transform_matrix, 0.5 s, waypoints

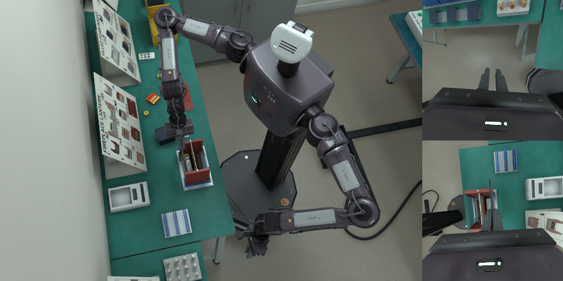R 416 -141 249, 16 35 -92, 91 -41 0, 2. L 450 359 156, 37 13 -92, -42 -86 -29, 13. Base. Camera 780 498 1748, -28 -35 -89, -80 60 2
right matrix: 0.380 0.912 0.157 0.416 0.842 -0.411 0.350 -0.141 0.383 0.000 -0.924 0.249; gripper: 0.002
left matrix: 0.830 -0.417 0.371 0.450 -0.492 -0.860 0.134 0.359 0.264 -0.294 -0.919 0.156; gripper: 0.013
base: 0.000 0.000 0.000

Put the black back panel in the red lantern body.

right matrix: 0.386 0.912 0.141 0.418 0.861 -0.410 0.302 -0.137 0.333 0.005 -0.943 0.235; gripper: 0.000
left matrix: 0.830 -0.417 0.371 0.450 -0.492 -0.860 0.133 0.360 0.264 -0.293 -0.919 0.156
